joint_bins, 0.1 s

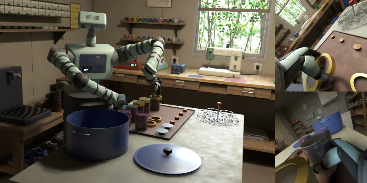R joints 80 1 -100 73 40 -113 -127, 540 117 44, 80 50 -34, 53 -85 0, 57, tips 13 3 106, 20 71 105, 5 74 105. L joints 112 55 -119 90 -109 116 -45, 478 295 134, 1 0 -100, 61 -79 0, 67, tips 13 -1 105, 19 -81 106, 5 -81 106. Torso joints 239. Base. Camera 2020 -572 571, -88 42 -23, 42 91 5

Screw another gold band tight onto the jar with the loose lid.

128 128 128 128 128 128 128 135 128 128 128 128 128 128 128 128 128 124 120 134 111 139 138 141 164 128 127 128 128 130 128 128 130 128 128 128 128 128
